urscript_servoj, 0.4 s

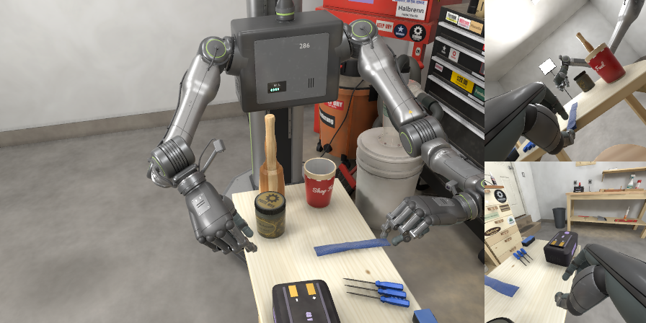R joints 47 33 85 56 -84 31, 790 -272 92, 0 57 -82, 100 0 0, 14, tips 18 33 148, 18 79 149, 7 51 88, -12 48 79, -25 47 71. L joints 58 16 43 95 -88 -82, 782 73 17, 3 -66 -75, 3 75 -66, 11, tips 18 -35 147, 18 -76 148, 8 -52 87, -12 -48 78, -26 -47 70. Torso joints 454. Camera 1426 -352 714, -83 10 -55, 16 98 -6
servoj([0.8264, 0.5805, 1.4790, 0.9691, -1.4686, 0.5447]) # right
rq_move(223) # right
set_thumb([0.018, 0.033, 0.148]) # right
set_index([0.018, 0.079, 0.149]) # right
set_middle([0.007, 0.051, 0.088]) # right
set_ring([-0.012, 0.048, 0.079]) # right
set_little([-0.025, 0.047, 0.071]) # right
servoj([1.0037, 0.2798, 0.7465, 1.6518, -1.5337, -1.4366]) # left
rq_move(230) # left
set_thumb([0.018, -0.035, 0.147]) # left
set_index([0.018, -0.076, 0.148]) # left
set_middle([0.008, -0.052, 0.087]) # left
set_ring([-0.012, -0.048, 0.078]) # left
set_little([-0.026, -0.047, 0.070]) # left
set_torso([0.454])

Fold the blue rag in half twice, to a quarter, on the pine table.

rq_move(222) # right
set_index([0.017, 0.078, 0.149]) # right
set_middle([0.007, 0.052, 0.089]) # right
set_little([-0.026, 0.047, 0.070]) # right
servoj([1.0672, 0.2700, 0.3473, 1.9436, -1.6031, -1.7544]) # left
rq_move(225) # left
set_thumb([0.017, -0.033, 0.148]) # left
set_index([0.018, -0.078, 0.149]) # left
set_middle([0.008, -0.052, 0.088]) # left
set_ring([-0.013, -0.048, 0.079]) # left
set_little([-0.025, -0.047, 0.071]) # left
